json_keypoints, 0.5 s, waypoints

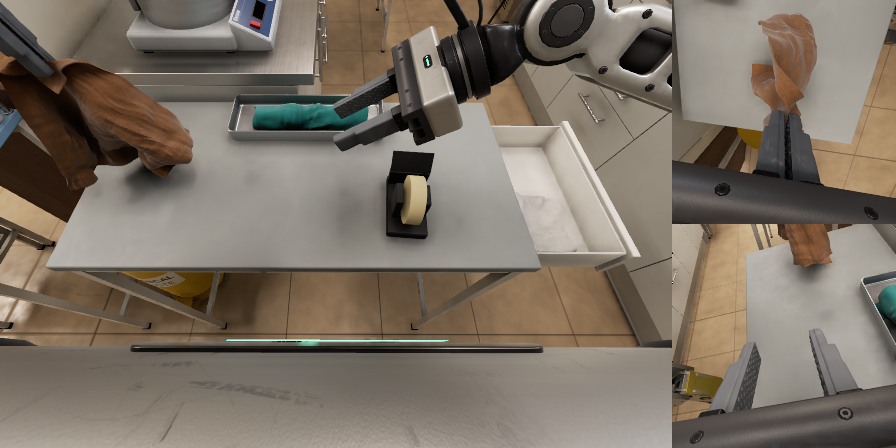R 372 -11 1006, 0 85 -53, 100 0 0, 45. L 430 354 1047, 6 -8 -99, -99 9 -7, 2. Base. Head 0 62. Camera 104 0 1250, 47 0 -88, 0 -100 0
{"right": {"points": [372.3, -112.7, 1069.9, 339.7, -10.9, 1006.4, 404.7, -11.0, 1006.2]}, "left": {"points": [421.8, 364.1, 1165.8, 418.5, 355.0, 1045.7, 440.6, 352.9, 1047.3]}, "base": [0.0, 0.0, 0.000], "head": [0.002, 1.082]}

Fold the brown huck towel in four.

{"right": {"points": [372.4, -112.8, 1070.2, 339.8, -11.0, 1006.7, 404.7, -11.1, 1006.5]}, "left": {"points": [404.2, 348.5, 1234.3, 405.3, 330.9, 1115.2, 426.1, 332.8, 1116.9]}, "head": [0.005, 1.081]}
